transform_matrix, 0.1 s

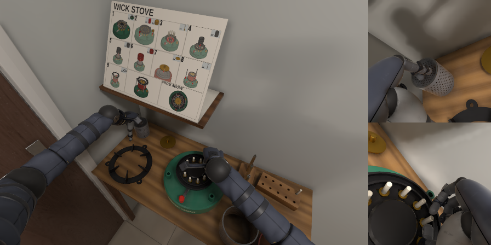R 519 -10 121, 10 1 -100, 99 12 10, 8, tips 17 30 106, 18 63 107, 6 43 70, -10 40 64, -21 39 58. L 644 347 132, 0 0 -100, -100 4 0, 94, tips 15 8 124, 24 -102 126, 6 -102 126, -10 -40 66, -22 -39 60. Base. Camera 129 14 770, 68 12 -72, 18 -98 0
right matrix: -0.116 0.989 0.097 0.519 0.993 0.115 0.010 -0.010 -0.001 0.097 -0.995 0.121; gripper: 0.008; thumb: 0.017 0.030 0.106; index: 0.018 0.063 0.107; middle: 0.006 0.043 0.070; ring: -0.010 0.040 0.064; little: -0.021 0.039 0.058
left matrix: -0.040 -0.999 0.001 0.644 -0.999 0.040 -0.002 0.347 0.002 -0.001 -1.000 0.132; gripper: 0.094; thumb: 0.015 0.008 0.124; index: 0.024 -0.102 0.126; middle: 0.006 -0.102 0.126; ring: -0.010 -0.040 0.066; little: -0.022 -0.039 0.060
base: 0.000 0.000 0.000

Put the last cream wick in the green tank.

right matrix: -0.116 0.988 0.097 0.520 0.993 0.115 0.010 -0.012 -0.001 0.098 -0.995 0.136; middle: 0.006 0.043 0.072; ring: -0.010 0.040 0.066; little: -0.021 0.039 0.059
left thumb: 0.015 0.008 0.125; index: 0.024 -0.101 0.126; middle: 0.006 -0.102 0.125; ring: -0.011 -0.040 0.066; little: -0.021 -0.039 0.060
